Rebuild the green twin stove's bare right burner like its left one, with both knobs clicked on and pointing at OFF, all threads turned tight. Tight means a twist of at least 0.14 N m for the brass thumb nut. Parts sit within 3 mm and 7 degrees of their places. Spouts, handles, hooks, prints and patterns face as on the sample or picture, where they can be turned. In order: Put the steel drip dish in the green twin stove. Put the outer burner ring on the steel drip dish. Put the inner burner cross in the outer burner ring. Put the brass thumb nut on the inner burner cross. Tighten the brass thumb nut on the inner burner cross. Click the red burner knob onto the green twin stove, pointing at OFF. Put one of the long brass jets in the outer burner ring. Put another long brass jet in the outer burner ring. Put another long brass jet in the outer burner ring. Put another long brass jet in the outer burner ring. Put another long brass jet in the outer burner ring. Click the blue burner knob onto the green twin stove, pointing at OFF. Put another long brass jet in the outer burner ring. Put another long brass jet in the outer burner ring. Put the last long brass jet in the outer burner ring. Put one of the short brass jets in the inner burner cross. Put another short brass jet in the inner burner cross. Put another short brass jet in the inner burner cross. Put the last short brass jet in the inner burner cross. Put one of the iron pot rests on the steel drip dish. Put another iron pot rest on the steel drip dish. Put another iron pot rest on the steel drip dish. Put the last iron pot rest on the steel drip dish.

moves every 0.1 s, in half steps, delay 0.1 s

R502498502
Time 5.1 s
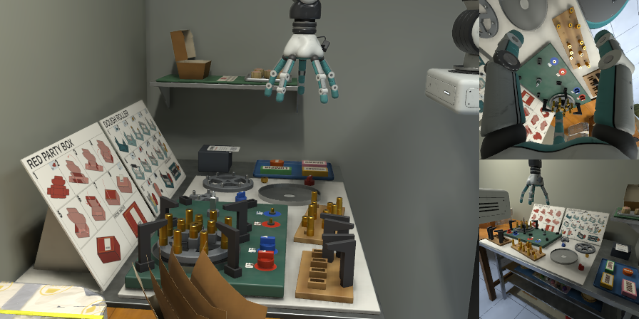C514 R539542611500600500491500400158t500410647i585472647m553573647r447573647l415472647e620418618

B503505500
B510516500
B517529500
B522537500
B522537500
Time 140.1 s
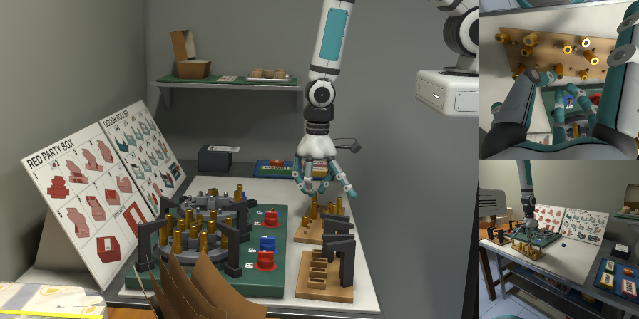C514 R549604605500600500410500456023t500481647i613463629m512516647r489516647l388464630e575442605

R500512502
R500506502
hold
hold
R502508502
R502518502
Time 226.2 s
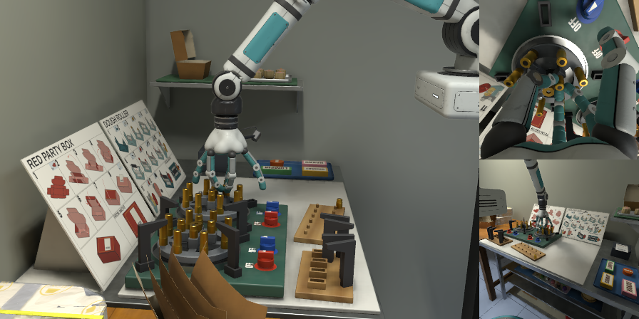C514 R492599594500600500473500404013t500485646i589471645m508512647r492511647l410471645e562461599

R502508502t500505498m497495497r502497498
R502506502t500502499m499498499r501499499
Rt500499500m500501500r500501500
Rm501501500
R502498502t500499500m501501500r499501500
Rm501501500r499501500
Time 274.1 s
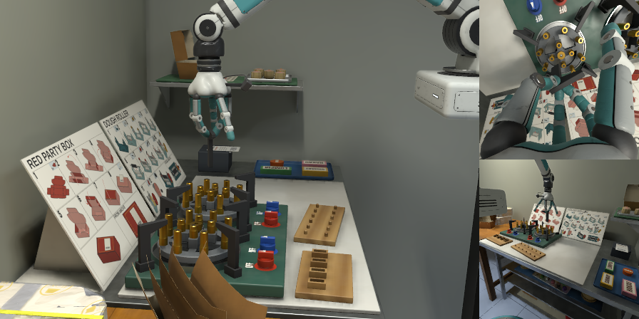C514 R479565601503600497405501470006t500489646i594470644m507510645r494509646l406470644e567452604

R439512577498454502500
R457530558498464502500
R475552534500478500500
R490564514
R497568505500498502500
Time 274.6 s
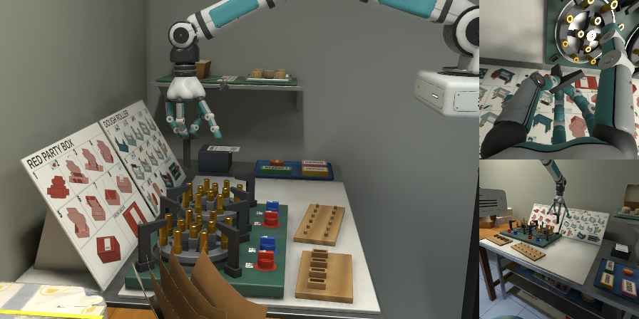C514 R465572618504600496422501438006t500489646i594470644m507510645r494509646l406470644e558471612

R502562502
R504552501
R502534500
R502520500
R502510502m493486490r507483488
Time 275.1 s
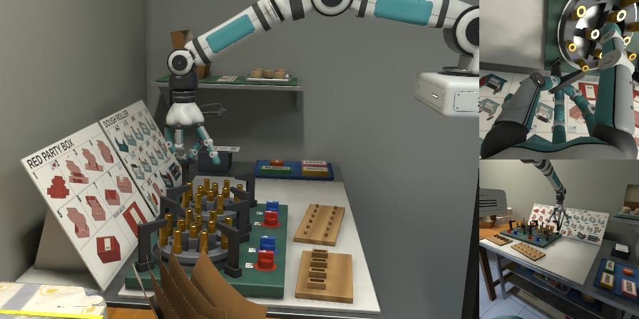C514 R465587618504600496422500437006t500489646i594470644m507510645r494509646l406470644e555481612

R502508502
R502504502
hold
hold
hold
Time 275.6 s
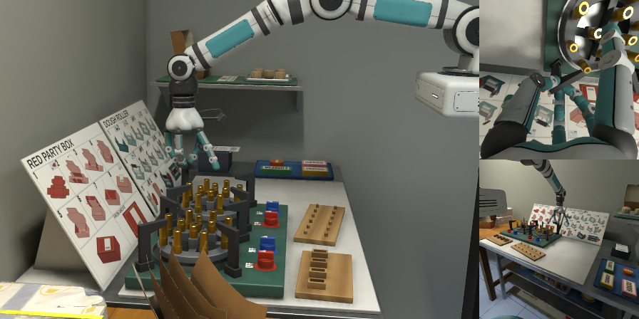C514 R465590618503600496422500437006t500489646i594470644m507510645r493509646l406470644e555483612

R504500499500496500500
R504504499500492500500
R504508499500490498500
R502508500
R502508502
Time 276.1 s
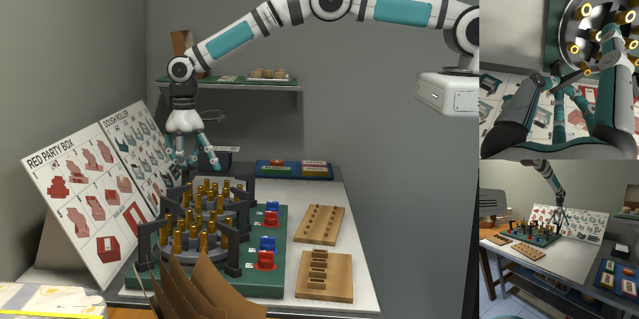C514 R465591618504600496425501434006t500489646i594470644m507510645r493509646l406470644e554484612

R502506502
R504508501
R502508502
R502508502
R502508502t500513492m496491495r504489493
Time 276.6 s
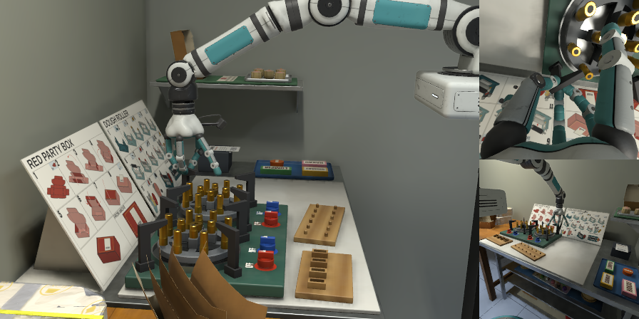C514 R465595618505600496426501433006t500489646i594470644m507510645r493509646l406470644e554487612

R502504502t500502499m499498499r501498499
Rt500499500m500501500r500501500
Rm500501500
Rt500500499m501501499r499500499
Rt500500499r499500499
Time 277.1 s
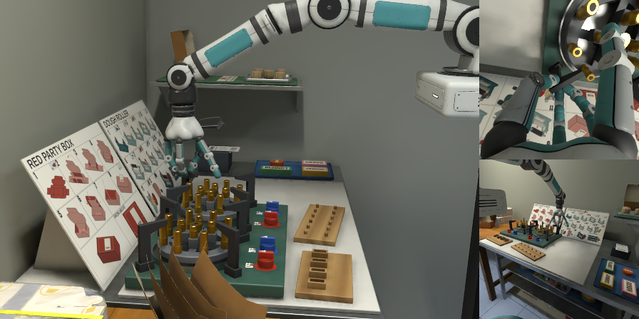C514 R465596618505600496426501433010t500487647i594470644m507512646r493511646l406470644e554488612

Rt500498499m502502499r498502499
Rm502502500r498502500
R504496501t500498500
Rt500498501i507498495l493498495
Ri511497493m500500501r499501501l489496493
R502488502i511496492l489496492
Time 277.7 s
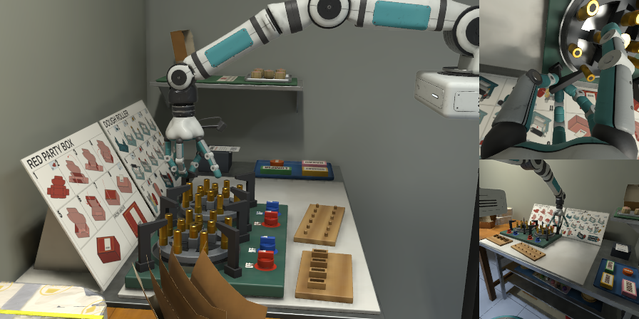C514 R465596618505600496426501433016t500485646i595469643m509514645r491513646l405469643e554488612

R502468502t500499500i511496492m500500501l489496492
R513446504t500496500i508497493m502502501r498503500l495499496
R536432510t500493500i507498494m504505500r496506500l494498495
R562434520502500502500t500490500i505499496m506508500r494508500
R585454527t500489500i503499497m507509500r493509500l496499496
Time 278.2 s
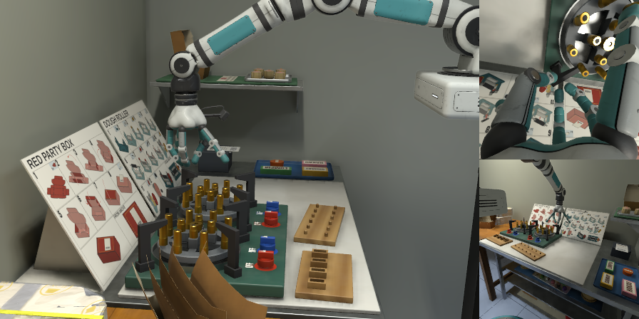C514 R468586619504600496426501433022t500480647i610464632m511515646r489515646l393465634e556477613

R598476531t500489500m507510500r493510500l496499496
R603486534500500500500t500489500m507510500r493510500
R605486534t500489500i503499497m507510500r493510500l498499498
R607484534502500502500t500488500m508510500r493510500
R606486532t500488500m508510500r493510500
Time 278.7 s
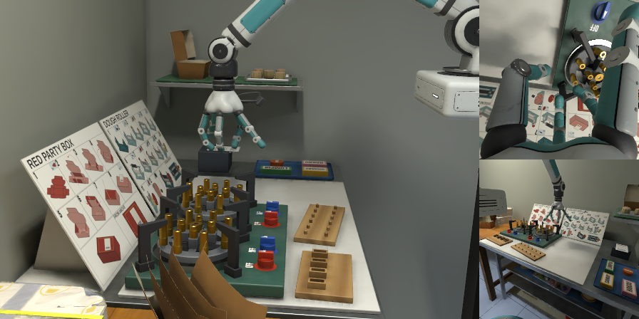C514 R493579627503600498426500433056t500464647i610464632m521529646r479529646l391465633e569451616

R606486532t500489500i503499497m507510500r493510500l496499496
R607486534502500500500t500489500m507510500r493510500
R607486534t500489500m507510500r493510500
R604486532t500489500m507510500r493510500
R596486531500500502500t500489500m507510500r493510500
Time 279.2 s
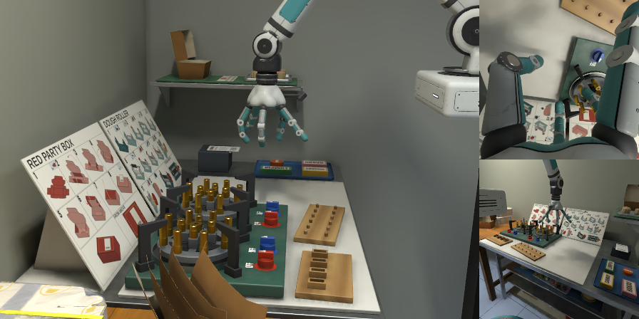C514 R521575635501600499426500433091t500446647i612464630m531543646r469543646l391465633e584434620

R583488527t500489500m507510500r493510500
R560492519502500500500t500488500m507510500r493510500
R536496510t500488500m507510500r493510500
R515498504t500489500m507510500r493509500
R506498501t500489500m507509500r493509500
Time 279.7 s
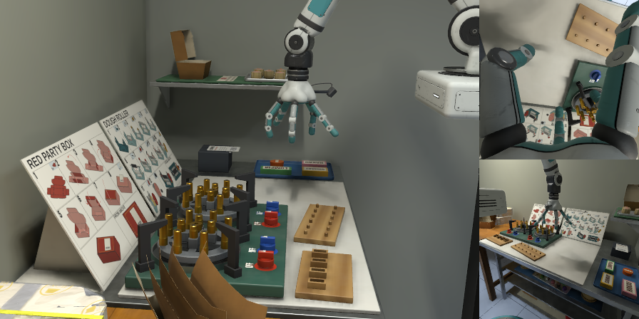C514 R539573641500600500426500433127t500428647i612464630m542558647r458558647l391465633e594427621

Rt500488500m507509500r493509500
Rm507509500r493509500
Rt500493500
hold
hold
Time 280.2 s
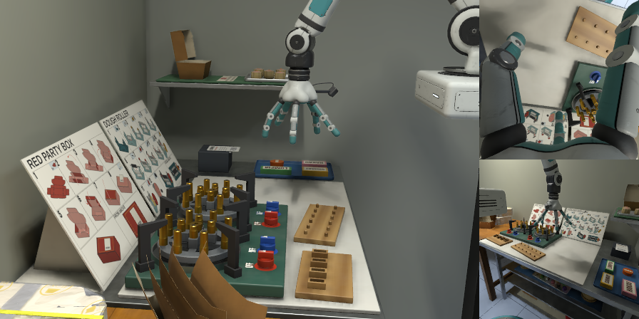C514 R540573641500600500426500433158t500412647i612464630m553572646r448572647l391465633e595427621

hold
hold
hold
hold
hold
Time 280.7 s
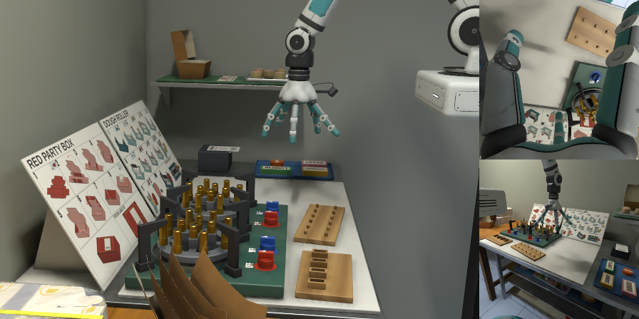C514 R540573641500600500426500433158t500410647i612464630m553573647r447573647l391465633e595427621

hold
hold
hold
hold
hold
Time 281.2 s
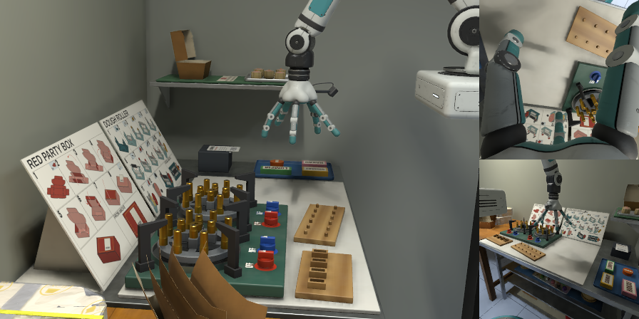C514 R540573641500600500426500433158t500410647i612464630m553573647r447573647l391465633e595427621

done
